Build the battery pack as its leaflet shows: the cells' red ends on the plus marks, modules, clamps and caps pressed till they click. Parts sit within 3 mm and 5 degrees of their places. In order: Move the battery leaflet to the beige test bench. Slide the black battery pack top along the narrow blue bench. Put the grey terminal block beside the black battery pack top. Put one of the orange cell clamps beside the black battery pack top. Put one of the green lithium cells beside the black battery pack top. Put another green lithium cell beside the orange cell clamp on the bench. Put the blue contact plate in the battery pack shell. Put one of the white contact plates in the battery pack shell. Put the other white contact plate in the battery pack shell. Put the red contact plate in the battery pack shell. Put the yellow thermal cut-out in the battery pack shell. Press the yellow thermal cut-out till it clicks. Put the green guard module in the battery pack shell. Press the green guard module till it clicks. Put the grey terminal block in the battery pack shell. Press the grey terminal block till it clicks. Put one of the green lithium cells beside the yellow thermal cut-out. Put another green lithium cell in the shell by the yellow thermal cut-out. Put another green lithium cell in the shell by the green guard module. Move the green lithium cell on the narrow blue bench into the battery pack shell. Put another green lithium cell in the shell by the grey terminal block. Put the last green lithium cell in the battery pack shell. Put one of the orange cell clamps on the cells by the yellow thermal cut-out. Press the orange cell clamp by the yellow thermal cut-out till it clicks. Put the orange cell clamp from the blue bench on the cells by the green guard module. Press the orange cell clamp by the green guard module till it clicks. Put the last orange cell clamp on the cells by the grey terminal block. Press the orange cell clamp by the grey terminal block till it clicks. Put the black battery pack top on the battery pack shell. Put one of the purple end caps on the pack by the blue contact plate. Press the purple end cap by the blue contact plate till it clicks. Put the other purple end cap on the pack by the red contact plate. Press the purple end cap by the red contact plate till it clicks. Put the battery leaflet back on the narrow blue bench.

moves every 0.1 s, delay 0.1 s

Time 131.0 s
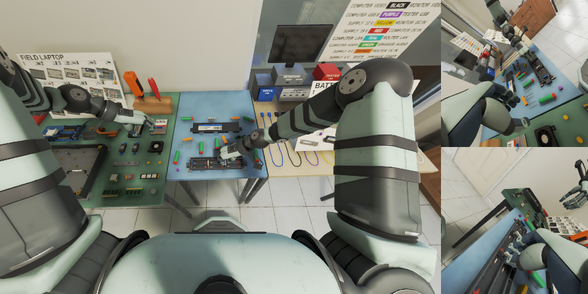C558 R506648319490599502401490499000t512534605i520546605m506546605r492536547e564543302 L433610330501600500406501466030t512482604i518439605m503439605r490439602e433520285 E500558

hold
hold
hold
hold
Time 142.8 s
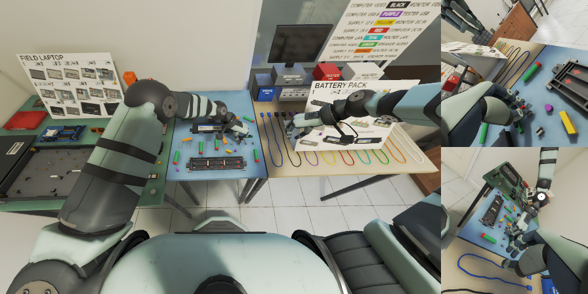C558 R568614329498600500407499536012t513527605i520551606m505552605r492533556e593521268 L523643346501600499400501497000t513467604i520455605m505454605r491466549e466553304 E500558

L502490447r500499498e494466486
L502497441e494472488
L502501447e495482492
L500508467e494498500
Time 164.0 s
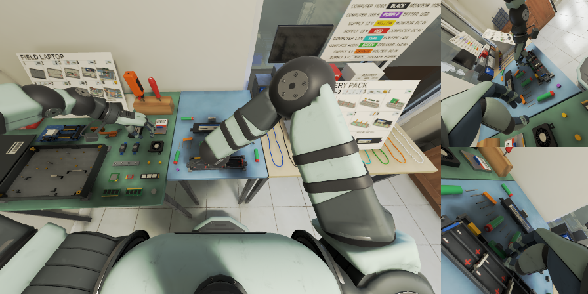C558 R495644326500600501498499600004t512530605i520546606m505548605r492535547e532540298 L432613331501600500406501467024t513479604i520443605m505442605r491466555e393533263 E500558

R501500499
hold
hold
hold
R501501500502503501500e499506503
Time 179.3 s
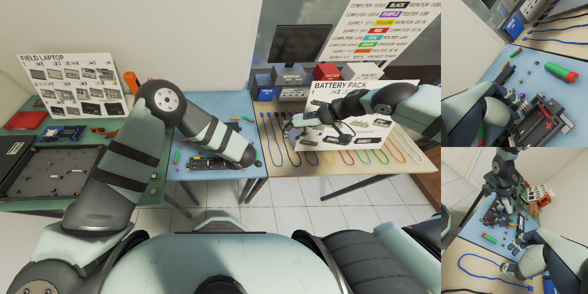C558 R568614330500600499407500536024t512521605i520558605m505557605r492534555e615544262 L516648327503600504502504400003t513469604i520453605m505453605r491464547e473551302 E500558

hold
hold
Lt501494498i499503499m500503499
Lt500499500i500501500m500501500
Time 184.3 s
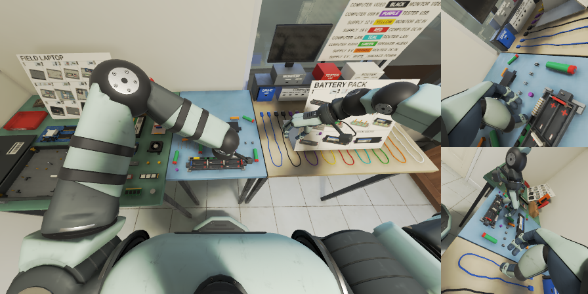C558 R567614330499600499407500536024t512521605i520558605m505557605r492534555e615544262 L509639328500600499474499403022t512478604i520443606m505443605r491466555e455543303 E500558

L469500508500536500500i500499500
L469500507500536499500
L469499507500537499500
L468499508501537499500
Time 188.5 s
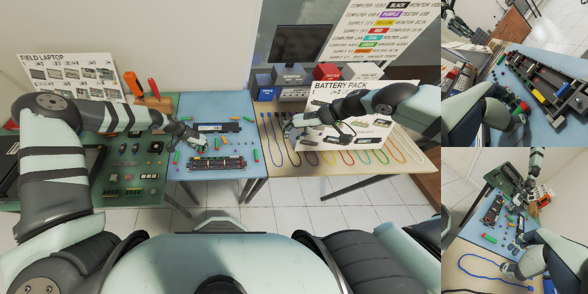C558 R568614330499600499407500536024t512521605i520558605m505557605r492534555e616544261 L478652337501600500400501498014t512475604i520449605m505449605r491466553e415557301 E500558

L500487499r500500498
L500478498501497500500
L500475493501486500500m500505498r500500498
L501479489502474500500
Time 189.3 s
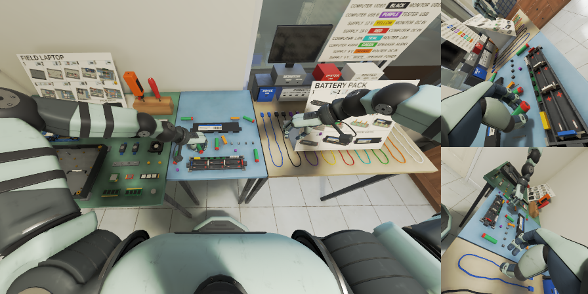C558 R568614330499600499407500536024t512521605i520558605m505557605r492534555e616544262 L479641332500600504414502449013t512475604i520449605m506449605r491465548e408549294 E500558

L502499487503465498500
L503499487503465498500r500499499
L503499488503468498500e538491517
L503499489503472498500e547493518
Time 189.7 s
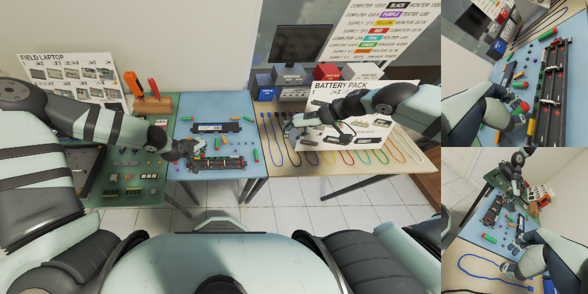C558 R568614330500600499407500536024t512521605i520558605m505557605r492534555e616544262 L480641327500600508449507414013t512475604i520449605m506449605r491464547e414547297 E500558

L502499490503474498500e561489516
L501499490503475497500e573487511
L501499490503475497500e576491505
L501502492502478498500e565500501
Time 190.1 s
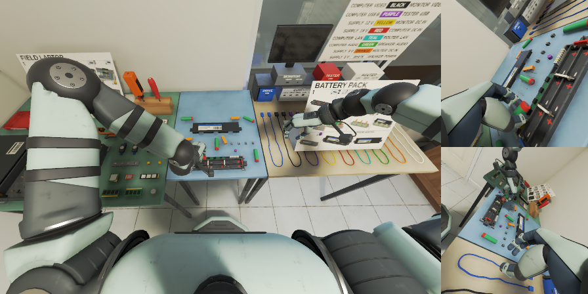C558 R568614330499600499407500536024t512521605i520558605m505557605r492534555e616544262 L481641322500599512484512402013t512475604i520449605m506449605r491464547e437543303 E500558

L501507495502485499500e546506501
L499510498501492499500e528507500
L498507499
hold
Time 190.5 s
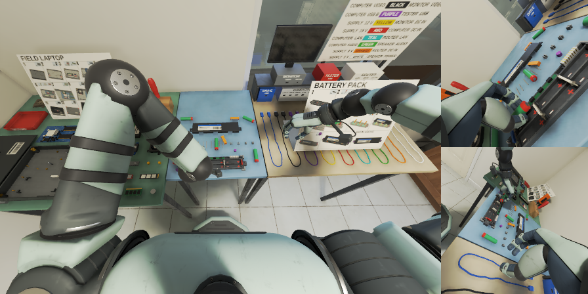C558 R568614330499600499407500536024t512521605i520558605m505557605r492534555e615544262 L481644321500599514502514401013t512475604i520449605m506449605r491464547e457543303 E500558

hold
hold
L500500500500498504500
L501501501500496506500
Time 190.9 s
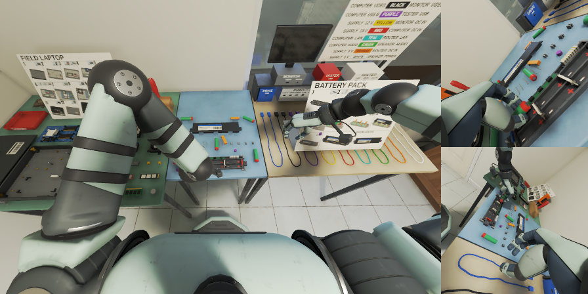C558 R568614330499600499407500536024t512521605i520558605m505557605r492534555e616544262 L481644321499599513503513401013t512475604i520449605m506449605r491464547e458544303 E500558

L501504500500497505500
L500507499
L498509499
L498508499
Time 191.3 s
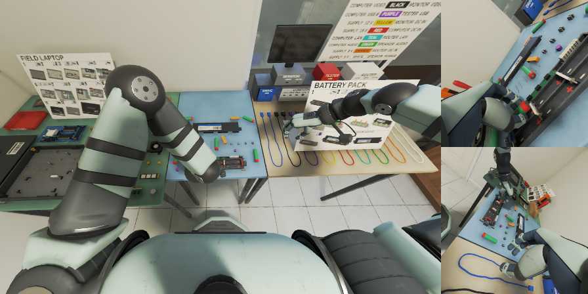C558 R568614330499600499407500536024t512521605i520558605m505557605r492534555e615544262 L481647322493599513505513401013t512475604i520449605m506449605r491464547e464545302 E500558

L499505499
hold
hold
hold
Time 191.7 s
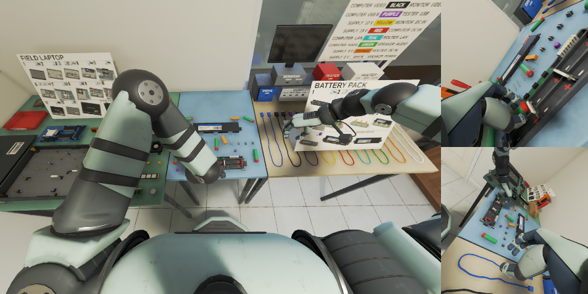C558 R568614330499600499407500536024t512521605i520558605m505557605r492534555e616544262 L481649322493599513505514401013t512475604i520449605m506449605r491464547e465548303 E500558

hold
hold
Lt502491498
Lt501496499i500502499m500502499
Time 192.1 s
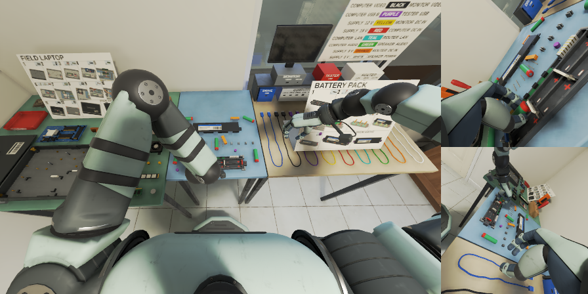C558 R568614330499600499407500536024t512521605i520558605m505557605r492534555e616544262 L481649322493599513505514401013t512475604i520449605m506449605r491464547e465548303 E500558

Lt499500500i500499500m500499500
Lt499500500
Lt500501500i500499500m500499500
Li500499500m500499500
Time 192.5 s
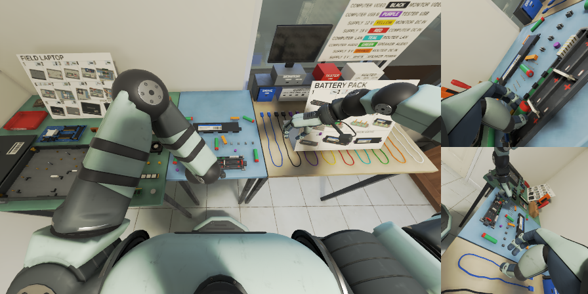C558 R568614330499600499407500536024t512521605i520558605m505557605r492534555e616544262 L481649322493599513505514401016t512477604i520448605m506448605r491464547e465548303 E500558

Lt500502500i500498500m500498500
Lt500502500i500496500m500496500r500501502
Lt500501500r500501504
Lr500502505
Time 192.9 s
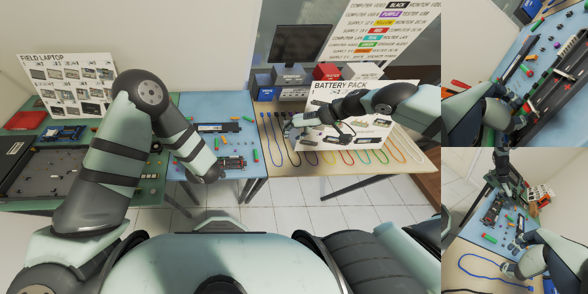C558 R568614330499600499407500536024t512521605i520558605m505557605r492534555e616544262 L481649322493599513505514401021t512478604i520445605m506445605r491465548e465548303 E500558

Lr500501505
Lr500501504
Lr500500503
hold
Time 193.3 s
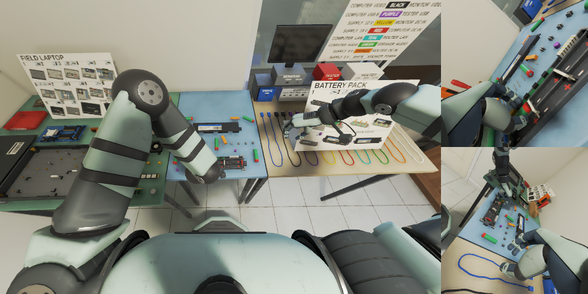C558 R568614330499600499407500536024t512521605i520558605m505557605r492534555e616544262 L481649322493599513505514401022t512479604i520444605m506443606r492466554e465548303 E500558

hold
L499489499
L498479502
L492477516500500499500
L485481532498501499500
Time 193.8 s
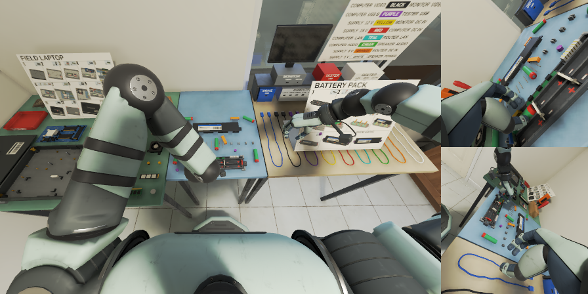C558 R568614330499600499407500536024t512521605i520558605m505557605r492534555e615544262 L481644322493599513505514401022t512479604i520444605m506443606r491466555e463543302 E500558

L479488547497501498500
L476495555497501498500
L475499557497501498500e450512500
L475499557497502498500
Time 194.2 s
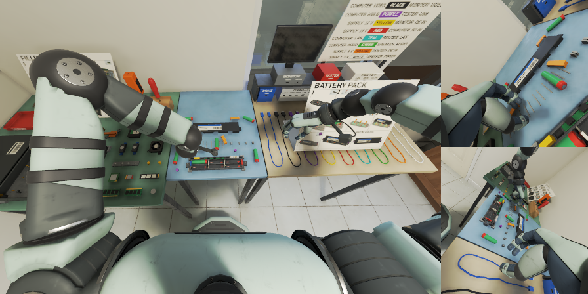C558 R568614330500600499407500536024t512521605i520558605m505557605r492534555e616544262 L474639340495599510505510401022t512479604i520444605m506443606r491466555e440540302 E500558

L475499557497502498500
L475499557497501499500
L476499557497501499500
L476499555497501498500
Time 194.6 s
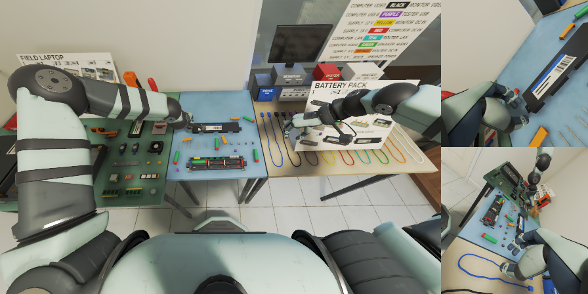C558 R568614330499600499407500536024t512521605i520558605m505557605r492534555e616544261 L465639365498600505503505400022t512479604i520444605m506443606r491466555e428546302 E500558

L479501548498501498500
L483503537499501499500
L491508521
L497511507
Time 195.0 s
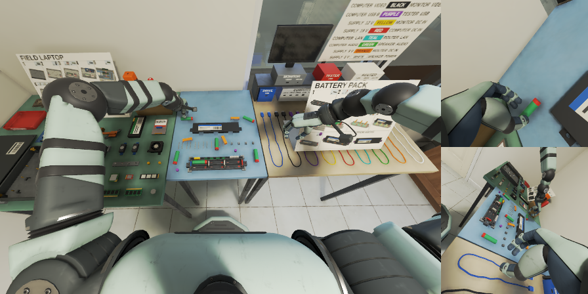C558 R568614329499600499407500536024t512521605i520558605m505557605r492534555e616544261 L456640385500600500502500400022t512479604i520444605m506443606r491466555e431554305 E500558

L499508500
hold
L499500498
hold
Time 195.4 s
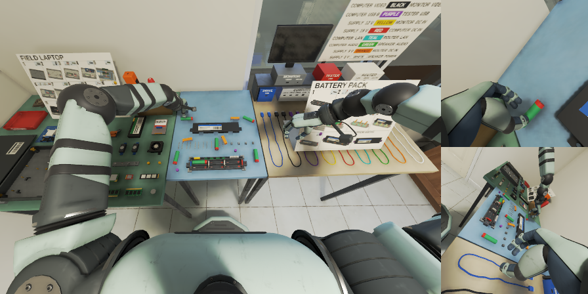C558 R568614329499600499407500536024t512521605i520558605m505557605r492534555e616544261 L456643387500600501502501400022t512479604i520444605m506443606r491466555e432557307 E500558

Lt500501500i500498500m500498500
R499499499 L500505499500500499500t500502500i500497500m500497500
L500511499499500498500
L500513499
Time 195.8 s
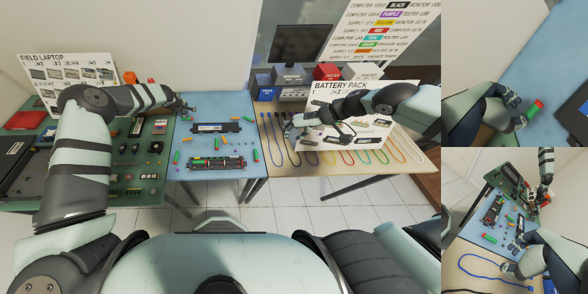C558 R568614329499600499407500536024t512521605i520558605m505557605r492534555e616544261 L456644387500600501502501400024t512479604i520442605m506442606r491466555e432558307 E500558

L500512500
L499512499
L499510499
L499506499
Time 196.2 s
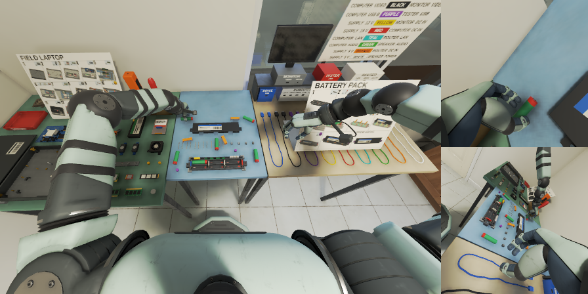C558 R568614329499600499407500536024t512521605i520558605m505557605r492534555e616544261 L456650387502600500502500400027t512480604i520441605m506440606r491466555e432562308 E500558

hold
hold
hold
Lt500496500i500504500m500504500
Lt500495500i500505500m500506500
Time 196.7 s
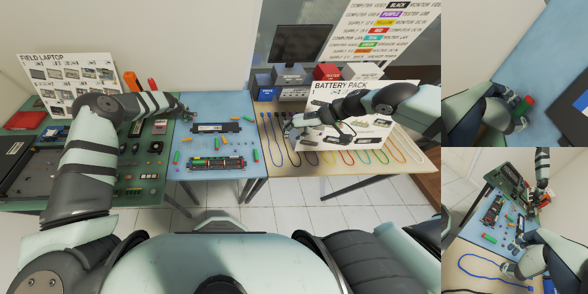C558 R568614329499600499407500536024t512521605i520558605m505557605r492534555e616544261 L456652387501600500502500400027t512480604i520441605m506441606r491466555e433563308 E500558

Lt500495500i500505500
Lt500496500i500506500m500506500
Lt500496500i500505500m500506500
Lt500501500i500506500m500501500
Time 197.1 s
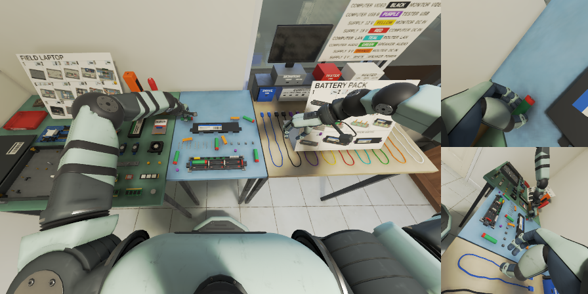C558 R568614329499600499407500536024t512521605i520558605m505557605r492534555e616544261 L456652387502600500502500400016t512476605i520447606m506447606r491466555e433563308 E500558

Lt501496499i499502499m499502499
Lt501491497i499502498m499503497r500500498
Lt502488497i499502499m499504498
Lt501489497i499504499m500504498r500500498
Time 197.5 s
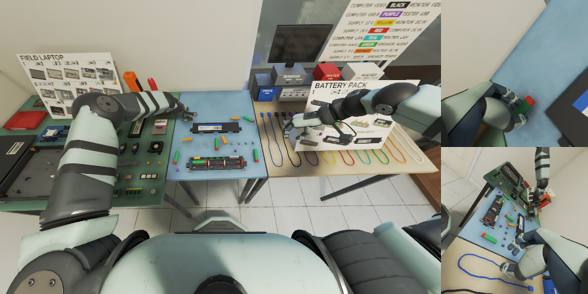C558 R568614329499600499407500536024t512521605i520558605m505557605r492534555e616544261 L456652387502600500502500400014t512475604i520448605m505448605r491466554e433563308 E500558

Li499505499r500500498
Li499506498m500505498r500500498
L500493498r500500498
L500483498
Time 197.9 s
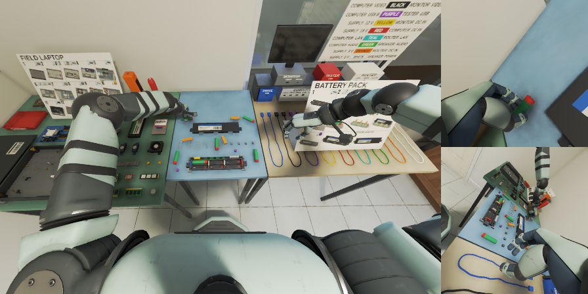C558 R568614329499600499407500536024t512521605i520558605m505557605r492534555e616544261 L456652387502600500502500400013t513474604i520448605m505448605r492466552e433563308 E500558

L502476489501500500500r500500498
L507476472e485475490
L512481456502500500500
L516490445503500501500r500499498
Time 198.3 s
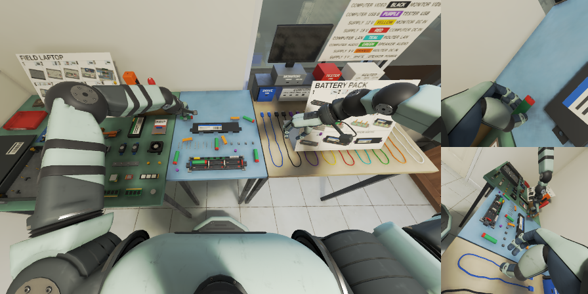C558 R568614329499600499407500536024t512521605i520558605m505557605r492534555e616544261 L458643380502600501502501400013t513474604i520448605m505448605r492466550e429555305 E500558

L518497438503500501500
L520500436503500501500
L519500437503500500500
L519500437503500500500t500491497r500499499e514491500
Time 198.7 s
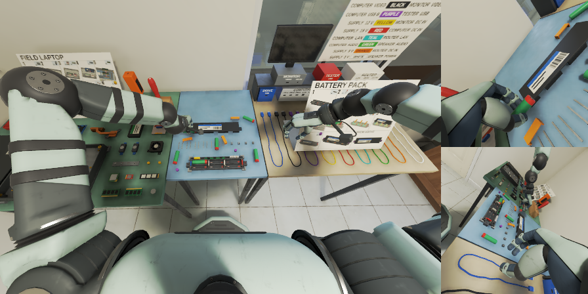C558 R568614330499600499407500536024t512521605i520558605m505557605r492534555e616544261 L466641355500600507502507400013t513474604i520448605m505448605r491465548e425545301 E500558

L519499437503500501500e527492504
L520500437503499501500
L519500440503499500500
L517500446502500500500
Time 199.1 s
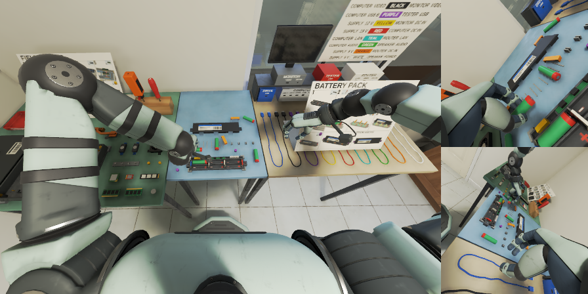C558 R568614330500600499407500536024t512521605i520558605m505557605r492534555e616544262 L474641329500599512502512401013t512475604i520448605m505448605r491464547e437541302 E500558

L512503460502500501500
L505509479e551506494
L501511492e529505495
Le510502498
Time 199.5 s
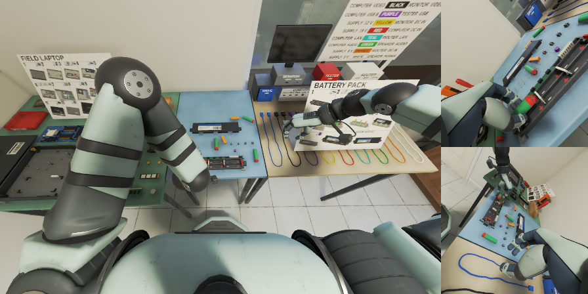C558 R568614330499600499407500536024t512521605i520558605m505557605r492534555e615544262 L477643316499599514502514401013t512475604i520449605m505448605r491464547e463541301 E500558

hold
hold
hold
L499500499500498499500
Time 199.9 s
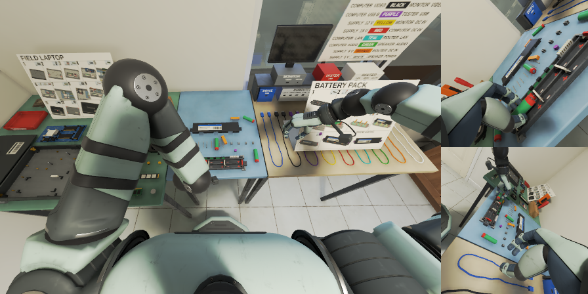C558 R568614330499600499407500536024t512521605i520558605m505557605r492534555e616544262 L478644315499599514502514401013t512475604i520449605m505448605r491464547e467542300 E500558

L499502500500497498500
L499504500
L499506499500499500500
L499507499
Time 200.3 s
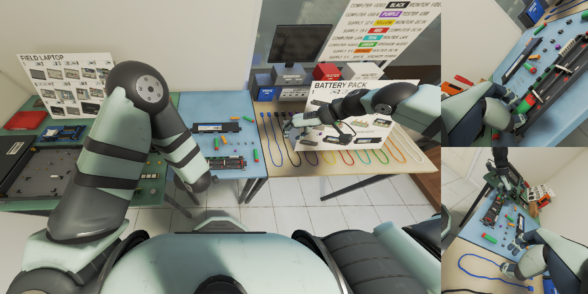C558 R568614330499600499407500536024t512521605i520558605m505557605r492534555e616544262 L478645316500599514505514401013t512475604i520449605m505448605r491464547e467543300 E500558

L499507499
hold
L499501498
hold
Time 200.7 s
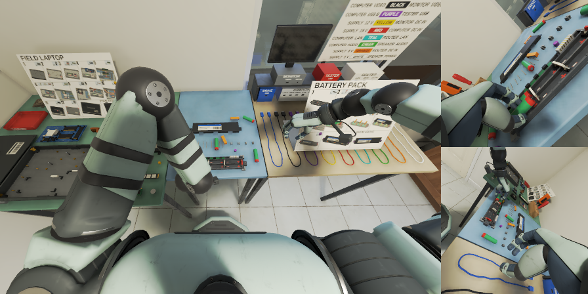C558 R568614330499600499407500536024t512521605i520558605m505557605r492534555e615544262 L478648316500599514505514401013t512475604i520449605m505448605r491464547e468546301 E500558

hold
L499500499t500493498i500504499m500503499
Lt500498500i500501500m500501500
Lt500501500i500499500m500499500
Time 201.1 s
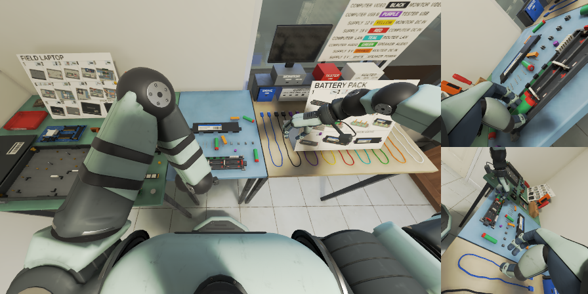C558 R568614330499600499407500536024t512521605i520558605m505557605r492534555e616544262 L478648316500599514505514401014t512475604i520448605m505448605r491464547e469546301 E500558

hold
Li500499500m500499500
Lt500501500i500499500m500499500
Lt500502500i500497500m500497500r500501501
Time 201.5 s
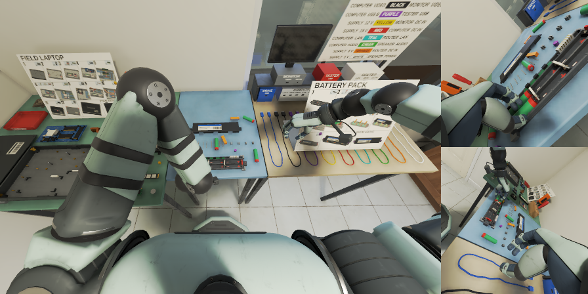C558 R568614330499600499407500536024t512521605i520558605m505557605r492534555e616544262 L478648316500599514505514401016t512476604i520447605m505447605r491464547e469546301 E500558

Lt501501500i500496500r500501504
Li500497500
Li500497500
Lm500499500
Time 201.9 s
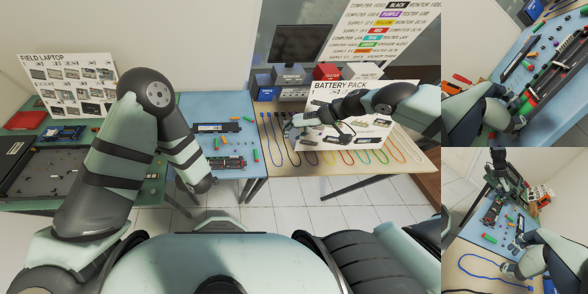C558 R568614330499600499407500536024t512521605i520558605m505557605r492534555e616544262 L478648316500599514505514401020t512477604i520445605m505444605r492465551e469546301 E500558

hold
Li500497501
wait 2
L499489499
L498480500501502500500
L494481501500509500500r500501501
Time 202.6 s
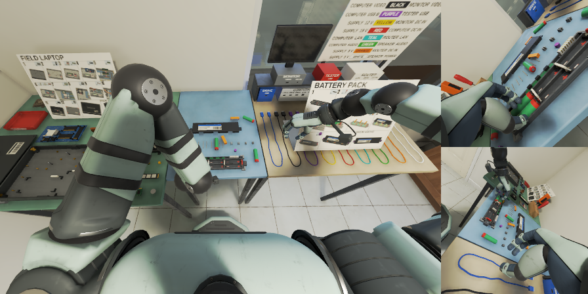C558 R568614330499600499407500536024t512521605i520558605m505557605r492534555e615544262 L478645316500599514505514401021t512477604i520442606m505443605r491465551e468544300 E500558

L490487502499516501500i500501500r500501503
L487490503499519501500t500501501r500501503
L487493503500519501500r500500503
L488497502500518501500r500500502
